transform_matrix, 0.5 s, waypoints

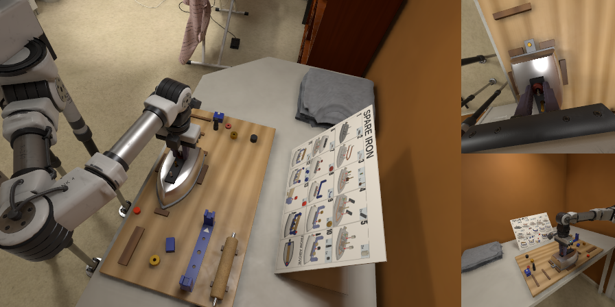R 565 62 95, 0 0 -100, 100 -1 0, 21. Base. Camera 786 -374 752, -10 59 -80, 96 27 7
matrix: 0.007 1.000 0.000 0.565 1.000 -0.007 0.002 0.062 0.002 0.000 -1.000 0.095; gripper: 0.021
base: 0.000 0.000 0.000

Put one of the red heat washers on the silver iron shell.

matrix: -0.002 1.000 0.001 0.565 1.000 0.002 0.002 0.065 0.002 0.001 -1.000 0.107; gripper: 0.036
